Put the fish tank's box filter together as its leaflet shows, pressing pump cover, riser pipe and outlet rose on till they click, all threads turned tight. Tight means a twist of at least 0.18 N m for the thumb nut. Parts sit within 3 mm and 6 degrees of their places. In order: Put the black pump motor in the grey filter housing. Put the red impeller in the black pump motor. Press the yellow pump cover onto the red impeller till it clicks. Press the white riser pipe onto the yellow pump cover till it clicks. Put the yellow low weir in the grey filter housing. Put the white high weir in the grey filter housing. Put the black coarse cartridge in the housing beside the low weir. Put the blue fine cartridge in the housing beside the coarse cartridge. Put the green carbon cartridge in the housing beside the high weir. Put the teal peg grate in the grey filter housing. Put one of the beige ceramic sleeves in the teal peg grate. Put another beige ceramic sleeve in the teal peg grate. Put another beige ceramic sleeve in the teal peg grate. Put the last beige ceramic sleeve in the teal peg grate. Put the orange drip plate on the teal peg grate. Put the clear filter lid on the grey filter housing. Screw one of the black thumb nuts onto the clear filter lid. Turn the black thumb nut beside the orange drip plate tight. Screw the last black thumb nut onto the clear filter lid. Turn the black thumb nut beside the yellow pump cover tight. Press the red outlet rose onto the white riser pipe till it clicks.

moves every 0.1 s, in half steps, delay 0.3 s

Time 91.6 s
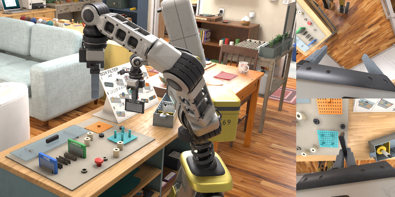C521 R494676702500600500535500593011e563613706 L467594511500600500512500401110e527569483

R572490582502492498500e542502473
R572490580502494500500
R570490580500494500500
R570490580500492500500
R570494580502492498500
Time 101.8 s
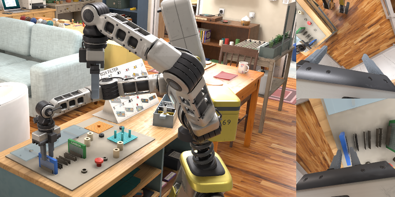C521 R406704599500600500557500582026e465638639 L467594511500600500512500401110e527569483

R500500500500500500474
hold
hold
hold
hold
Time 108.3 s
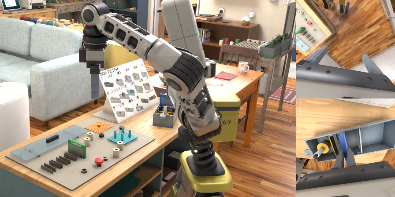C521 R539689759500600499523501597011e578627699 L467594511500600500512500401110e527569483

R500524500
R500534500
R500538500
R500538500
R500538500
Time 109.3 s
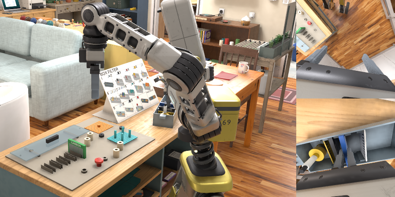C521 R539703759500600499523501597011e577632700 L467594511500600500512500401110e527569483

hold
hold
R500502500500500500510
R500502500500500500509
hold
hold
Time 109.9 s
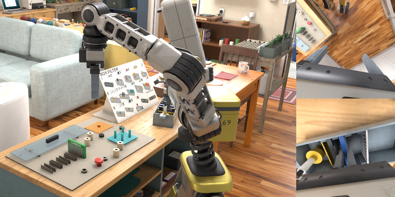C521 R539706759500600499523501597011e576634700 L467594511500600500512500401110e527569483

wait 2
R498476498
R494450494500502500500
R480438478500504500500
R461438463500506500500e515478491
R442456445500510500500e508486497
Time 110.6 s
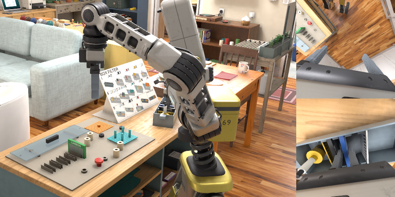C521 R539704759500600499523501597020e577633700 L467594511500600500512500401110e527569483

R431478434500512500503e502490500
R425492428498512500500e494498504 Le500498500
R423496428498512500500e485502509
R423500428498512500500
R425498428500514502500
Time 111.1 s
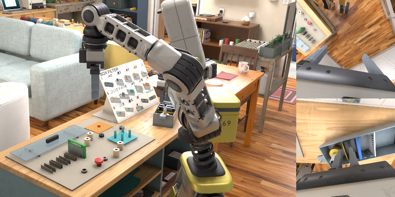C521 R527691747500600500530500595021e579627698 L467594511500600500512500401110e527570484

R425498428500514502500
R423498428498512500500e462504521
R423498428498512500503e450508524
R423498430500514500500
R425498428500514500500
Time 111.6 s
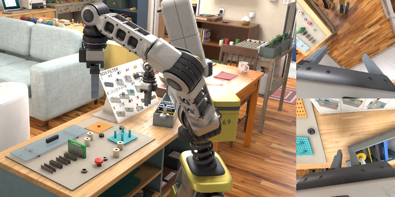C521 R507690728500600500541500591023e574627702 L467594511500600500512500401110e527569483

R425498428498512500500
R425498428498512502500
R425498428500514502500e421500516
R425498428500514500500e415502511
R423498430500512500500
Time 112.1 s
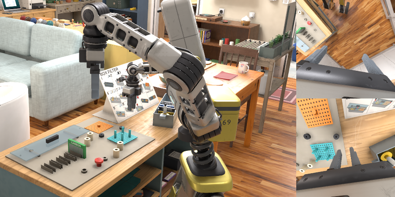C521 R486690708500600500552500586026e557627709 L467594511500600500512500401110e527569483

R423498430500512500500
R425498428498514500500
R425496428498514502500
R425498428500512502500
R427506430500510500500
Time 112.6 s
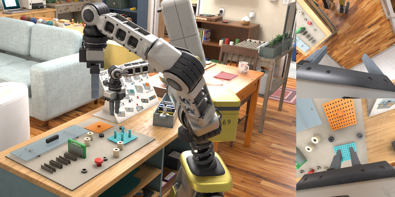C521 R465689688500600500562500579026e533625711 L467594511500600500512500401110e527569483

R433514437500508500500
R449528454
R470536472500502502500
R489524487
R498508498
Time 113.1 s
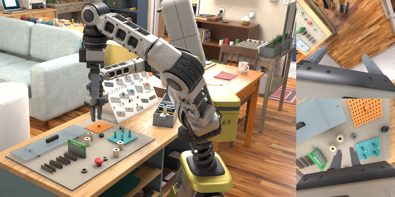C521 R445690669500600499570500571026e507624705 L467594511500600500512500401110e527569483

hold
hold
R500500500
B500500505
B500500515
B500500526
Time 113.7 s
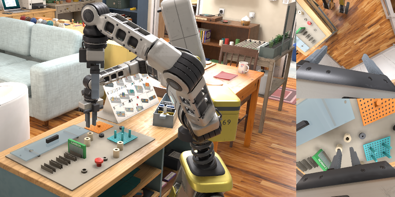C521 R441695665499600499571501571026e502625702 L467594511500600500512500401110e527569483

R498498498 L500500498 B500500536
B500500545
R500500498 L502500498 B500500553
R500500498 B500500561
B500500567
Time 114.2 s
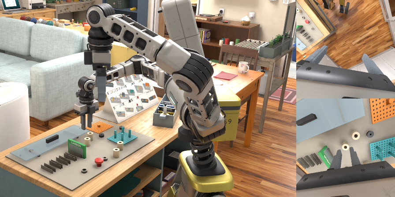C521 R436695656499600499565501576026e494625698 L473594505500600500519500402110e534569481

B500500572
B500500576
B500500578
R500500498 B500500579
B500500579
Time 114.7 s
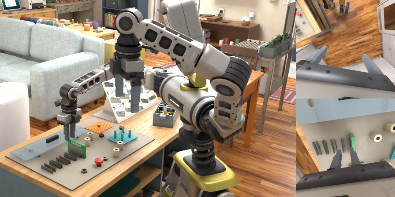C521 R423695629500600499548501588026e468625679 L491594489500600500539500408110e559569478

R500500500 B500500577
B500500573
B500500568
L500500500 B500500562
B500500555
